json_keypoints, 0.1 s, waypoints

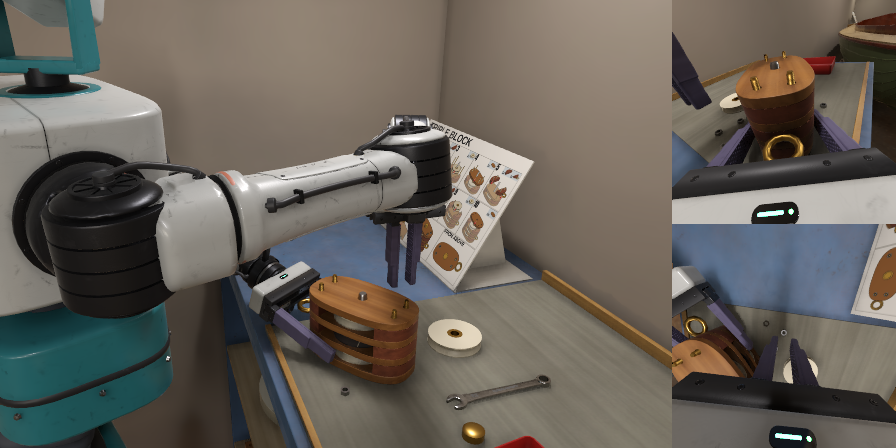R 575 -42 94, 1 0 -100, 94 -34 1, 23. L 438 -59 34, 25 -92 -31, -97 -26 0, 98. Base. Camera -59 -652 552, 58 72 -38, 79 -62 1
{"right": {"points": [574.6, -42.2, 214.3, 555.2, -35.1, 94.2, 595.6, -49.6, 94.5]}, "left": {"points": [407.6, 50.9, 70.7, 380.7, -74.6, 33.4, 494.5, -43.7, 33.8]}, "base": [0.0, 0.0, 0.000]}

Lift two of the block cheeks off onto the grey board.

{"right": {"points": [522.7, -59.6, 277.5, 501.7, -59.5, 157.4, 544.7, -59.3, 157.6]}, "left": {"points": [407.9, 50.9, 72.2, 386.1, -73.2, 34.3, 490.5, -44.5, 34.8]}, "base": [-0.1, 0.1, 0.000]}
